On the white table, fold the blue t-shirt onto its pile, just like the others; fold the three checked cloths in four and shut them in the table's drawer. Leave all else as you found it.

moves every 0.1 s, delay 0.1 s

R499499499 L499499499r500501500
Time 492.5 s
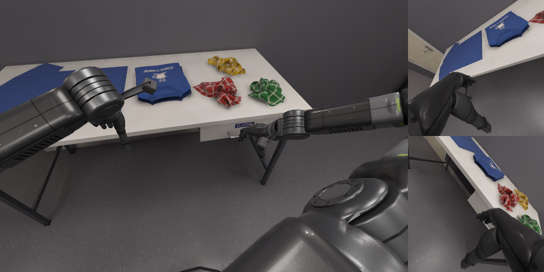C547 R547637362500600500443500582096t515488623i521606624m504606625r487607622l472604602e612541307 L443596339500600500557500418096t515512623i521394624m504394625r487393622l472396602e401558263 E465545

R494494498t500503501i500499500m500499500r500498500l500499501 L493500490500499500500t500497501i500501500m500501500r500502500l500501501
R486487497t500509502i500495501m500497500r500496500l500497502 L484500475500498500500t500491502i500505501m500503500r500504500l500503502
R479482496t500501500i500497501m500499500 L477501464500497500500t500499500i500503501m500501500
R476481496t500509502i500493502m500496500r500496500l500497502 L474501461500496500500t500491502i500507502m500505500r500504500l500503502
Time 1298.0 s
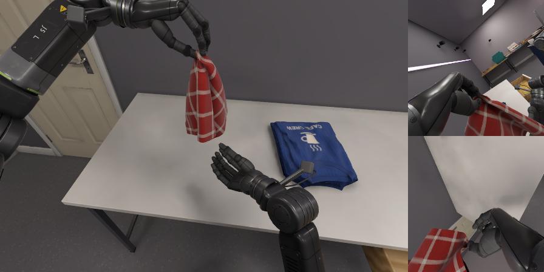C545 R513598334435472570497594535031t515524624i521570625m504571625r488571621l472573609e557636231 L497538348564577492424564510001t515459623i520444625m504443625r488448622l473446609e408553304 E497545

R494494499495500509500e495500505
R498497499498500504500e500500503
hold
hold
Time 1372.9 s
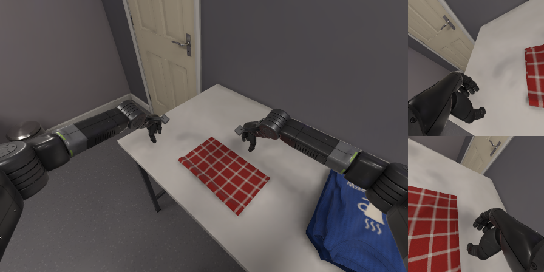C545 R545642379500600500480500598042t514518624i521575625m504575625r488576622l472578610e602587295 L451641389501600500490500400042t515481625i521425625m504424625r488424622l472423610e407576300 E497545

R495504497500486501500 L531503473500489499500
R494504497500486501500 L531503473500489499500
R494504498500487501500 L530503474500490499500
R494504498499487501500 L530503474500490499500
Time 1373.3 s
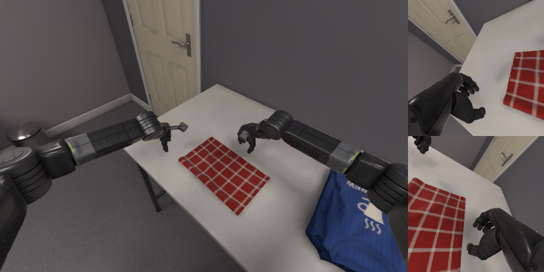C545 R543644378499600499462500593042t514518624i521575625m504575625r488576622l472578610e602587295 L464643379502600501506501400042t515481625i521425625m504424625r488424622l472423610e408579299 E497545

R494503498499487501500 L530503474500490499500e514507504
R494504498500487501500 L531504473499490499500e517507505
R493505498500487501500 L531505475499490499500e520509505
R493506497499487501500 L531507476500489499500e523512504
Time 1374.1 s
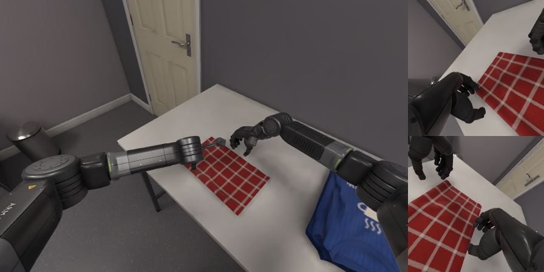C545 R538649377497600497431500572042t514518624i521575625m504575625r488576622l472578610e597588297 L489649360504600502535500406042t515481625i521425625m504424625r488424622l472423610e423588302 E497545

R491509498499487501500 L532510478501489499500e534514500
R492509498499487501500 L531510478500489499500e535514498
R492507498499487501500 L529509480500490499500e534512497
R495504498500491500500 L519506487500493499500
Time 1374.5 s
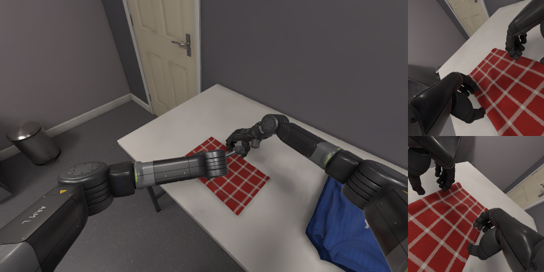C545 R534653377496600495418500558042t514518624i521575625m504575625r488576622l472578610e592590299 L502653352505600503549500413042t515481625i521425625m504424625r488424622l472423610e436593302 E497545

hold
R499499499500500500500
hold
hold
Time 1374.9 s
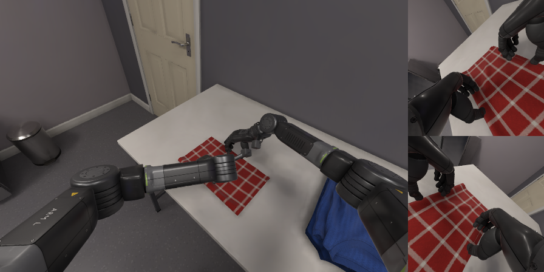C545 R534654377496600494415500553042t514518624i521575625m504575625r488576622l472578610e589591300 L506654350506600504553500415042t515482625i521425625m504424625r488424622l472423610e442595301 E497545

hold
hold
L498499499
hold
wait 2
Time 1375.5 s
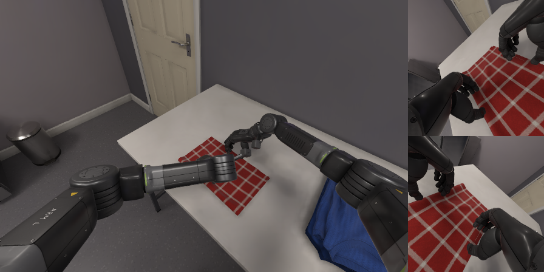C545 R534654377496600494415500553042t514518624i521575625m504575625r488576622l472578610e589591300 L505654350506600503553500415042t515482625i521425625m504424625r488424622l472423610e441595301 E497545

R499504497i500501500l500501500 L500505498t500501500i500499500l500499500
R499511495t501499500m500501500r500501500 L500511497m500499500r500499500
R499515494 L501515496
R498513495 L501513496
R498510496 L500511497
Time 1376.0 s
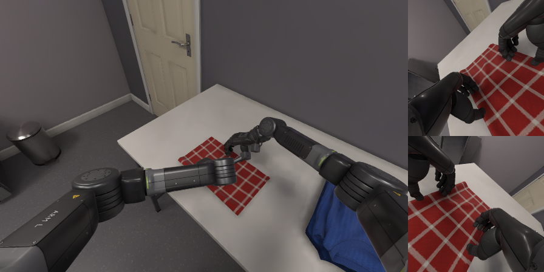C545 R534658376496600494415500553043t515518624i521576625m504576625r488576622l472578610e589593299 L506658349506600503553500415043t515482625i521424625m504424625r488423622l472422610e442597300 E497545

R499509497 L500509498
R500507498 L499507499
R499505499 L499506499
hold
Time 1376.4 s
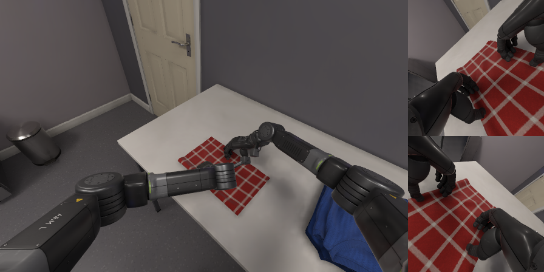C545 R533662375496600494416500554043t515518624i521576625m504576625r488577622l472578610e588595299 L506662348506600503553500415043t515482625i521424625m504424625r488423622l472422610e443599299 E497545

R499502499
hold
Lr500499500
hold
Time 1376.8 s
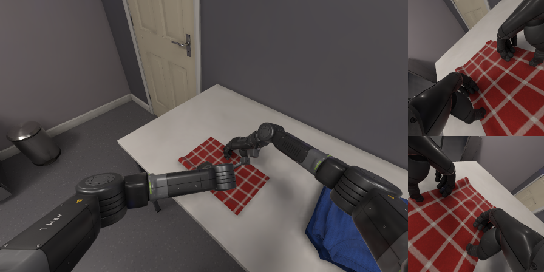C545 R533663376496600495416499553043t515517624i521576625m504575625r488577622l472578610e587595299 L506663349506600504553500415043t515482624i521424625m504424625r488424622l472422610e443599299 E497545

Rt500503500i500499500r500495500l500496500 Lt500497500i500501500r500504500l500504500
Rt500510499i500496500m500498500r500494500l500494500 Lt500491499i500505500m500502500r500505500l500505500
Rt501516497i500492499m500497499 Lt501484497i500508499m500503500r500505500
Rt501516497i500492499m500495500r500497500 Lt501484497i500508499m500504500r500504500l500503500
Rt501512498i500493499m500495500r500497500l500497500 Lt501488498i500507499m500505500r500504500l500504500
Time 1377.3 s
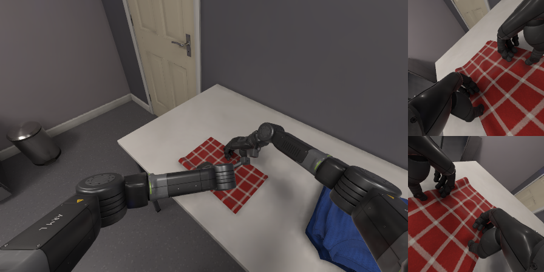C545 R533663375496600495415499553028t516529622i521570625m504573624r488571622l472573610e587595299 L506663349506600504553500415028t516471623i521430625m504426624r488428622l472427610e443599299 E497545

Rt500505499m500496500r500496500l500496500 Lt500497500i500503500r500504500l500504500
Rt500503500i500496500m500496500r500496500l501495500 Li500502500m500504500r500505500l500505499
R501500498t499498501i500499500r500496500l501496500 Lt499503501r500504500l500504500
Rt500500501i500498500m500497501r500497500l500497500 Lr500504500l500503500
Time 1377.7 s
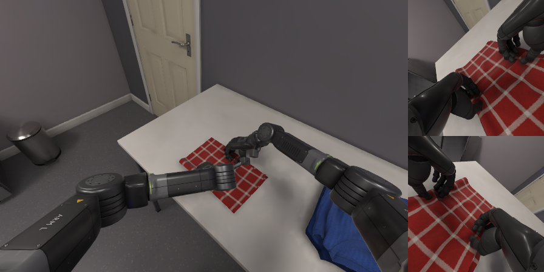C545 R533663375496600495415499553015t516537621i521564624m504568624r488566622l472568610e587595299 L506663349506600504553500415018t516465622i521435624m504431624r488434622l472432609e443599298 E497545

Rt499499501i500499500m500497501r500497500l500497500 Lt499503501l500502500
Lt500501500
Rt500502500i500498500m500497500r500497500l500497500 Lt500495499i500503500m500503500l500501500
Rt500504499i500497500m500497500 Lt501490497i500505499m500504500
Rt500508498i500495499m500496499r500498500l500498500 Lt501489497i499506499m500505500r500501500l500501500
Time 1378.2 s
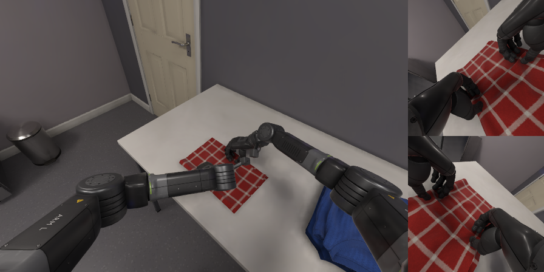C545 R533663375496600495415499553013t516536622i521562624m504566625r488562622l472564610e587595299 L506663349506600504553500415018t516467623i521436624m504432624r488437622l472435609e443599298 E497545

Rt500507498m500496499r500498500l500498500 Lt500492498i499505499m500505500r500502500l500502500
Rt501507498i500496499m500496499r500498500 L499500498t500495499r500502500l500502500
Ri500496499r500498500l500498500 Lt500496499i500504499m500504499r500502500l500503500
Rm500497500r500498500 Lt500496499r500502500
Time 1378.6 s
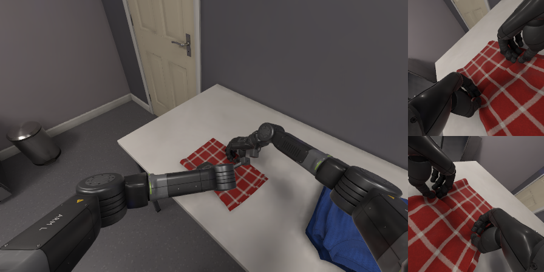C545 R533663375496600494415499553002t516543621i521558623m504562624r488560622l472562610e587595299 L506663349506600504552500415004t517457621i520441624m505436624r488439622l472437609e443599298 E497545

Rt500505498m500497500l500498500 Lt500495499i500504499m500504500r500502500l500502500
Ri499496499r500498500 Li500504499
Rm500497500 Li500505499r500502500l500502500
Rt500506498l500499500 Lt500494498i500506499m500504499r500502500
Ri500495499m500497500r500499500 Ll500502500
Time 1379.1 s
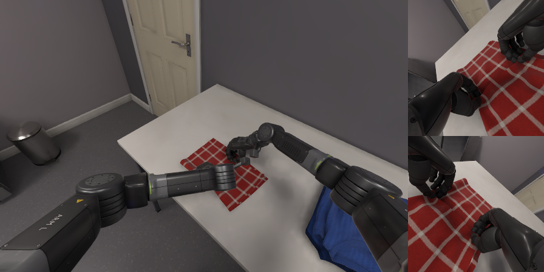C545 R533663375496600494415500553001t516543621i520557624m504559624r488557622l472559610e587595299 L506663349506600504553500415002t516457621i521442624m505438625r488442622l472440609e443599298 E497545

Rl500499500 Lt500493498i500506498m500504499r500501500
Rt500507498r500499500 Li500507498m500504499r500501500l500501500
Ri500494498m500497499r500499500l500499500 Lt500492497m500505499l500501500
Rr500499500l500498500 Lr500502500l500501500
Rt500508497r500498500 Ll500501500
Ll500501500
Lt501492497
Lm500505499
Ri499493498 Li499508498
Lt501491497l500501500
